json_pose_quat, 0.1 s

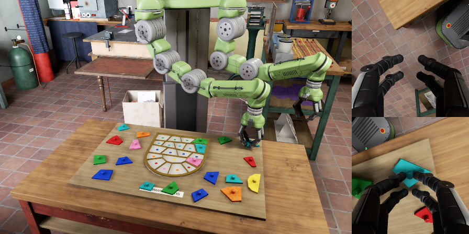R 470 211 36, 0 0 -100, 60 80 0, 11, tips 18 -14 147, 18 13 147, -18 10 147, -18 -12 147. L 393 492 106, 0 -1 -100, -77 -64 0, 26, tips 18 21 147, 18 -21 147, -18 -21 147, -18 21 147. Base. Camera 1410 -205 716, -87 8 -49, 10 99 -1
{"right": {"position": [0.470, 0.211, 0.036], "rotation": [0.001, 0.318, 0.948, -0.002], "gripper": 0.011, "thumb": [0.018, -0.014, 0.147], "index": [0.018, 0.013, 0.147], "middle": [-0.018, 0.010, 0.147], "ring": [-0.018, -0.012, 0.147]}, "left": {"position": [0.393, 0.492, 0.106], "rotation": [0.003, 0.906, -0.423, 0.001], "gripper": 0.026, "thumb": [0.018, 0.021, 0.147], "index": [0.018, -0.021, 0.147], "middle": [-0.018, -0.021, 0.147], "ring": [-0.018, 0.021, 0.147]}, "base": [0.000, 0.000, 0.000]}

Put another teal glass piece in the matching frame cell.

{"right": {"position": [0.470, 0.211, 0.037], "gripper": 0.000, "thumb": [0.018, -0.002, 0.143], "index": [0.018, 0.001, 0.142], "middle": [-0.018, 0.000, 0.142], "ring": [-0.018, -0.002, 0.142]}, "left": {"position": [0.394, 0.492, 0.106]}}
